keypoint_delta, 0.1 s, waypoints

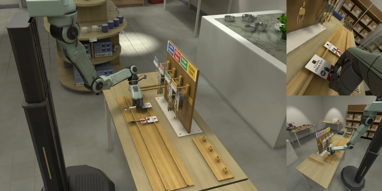R -8 1167 1608, 2 100 -2, 24 -3 -97, 0, tips 22 44 129, 25 67 130, 8 52 79, -14 50 72. Base. Camera 1201, 1 55 83, 100 -2 0

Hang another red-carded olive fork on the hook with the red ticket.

R492468495534496515536496507t501506497i501494497m500501496r500501497 B501500500
